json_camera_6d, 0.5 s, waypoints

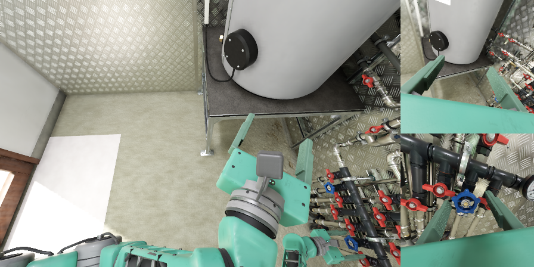R 638 464 647, 100 -4 2, 4 54 -84, 76. L 140 0 285, 48 -67 57, 87 45 -21, 96. Base. Camera 1224, 0 -42 -91
{"right": {"position": [0.638, 0.464, 0.647], "rotation": [-0.020, -0.839, -0.543, 0.040, 0.542, -0.839], "gripper": 0.076}, "left": {"position": [0.140, 0.000, 0.285], "rotation": [0.114, -0.592, -0.798, 0.868, 0.450, -0.209], "gripper": 0.096}, "base": [0.000, 0.000, 0.000]}

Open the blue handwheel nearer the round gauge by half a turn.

{"right": {"position": [0.594, 0.466, 0.646], "rotation": [-0.020, -0.839, -0.543, 0.040, 0.542, -0.839], "gripper": 0.100}, "left": {"position": [0.140, 0.000, 0.285], "rotation": [0.114, -0.590, -0.799, 0.868, 0.450, -0.208], "gripper": 0.096}, "base": [0.000, 0.000, 0.000]}
